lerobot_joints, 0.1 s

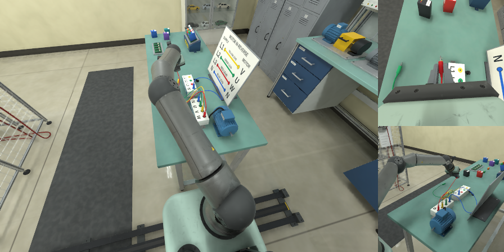R joints -27 63 -53 58 54 38 148, 853 28 129, 63 -11 -77, 12 -97 23, 11. Torso joints 450. Camera 4 134 652, 58 -13 -80, -22 -98 0
{"j1.pos": -26.9, "j2.pos": 62.8, "j3.pos": -52.7, "j4.pos": 58.2, "j5.pos": 53.5, "j6.pos": 38.4, "j7.pos": 147.6, "grip.pos": 10, "t1.pos": 449.6}

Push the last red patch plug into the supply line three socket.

{"j1.pos": -29.1, "j2.pos": 62.4, "j3.pos": -54.8, "j4.pos": 60.5, "j5.pos": 45.6, "j6.pos": 37.8, "j7.pos": 134.2, "grip.pos": 0, "t1.pos": 449.6}
